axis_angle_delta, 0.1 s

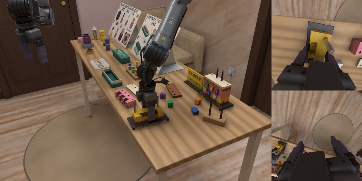R 390 43 1110, 0 0 -100, 0 -100 0, 94. L 212 478 861, 0 0 -100, -63 -77 0, 62. Base. Camera 937 906 1481, -71 -48 -51, -53 84 -5

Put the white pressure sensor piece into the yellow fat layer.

right position: 0.0 0.0 0.0
left position: 0.0 0.0 0.5; rotation: 0.24 -0.93 -0.29 0.1
base: 0.0 0.0 0.0
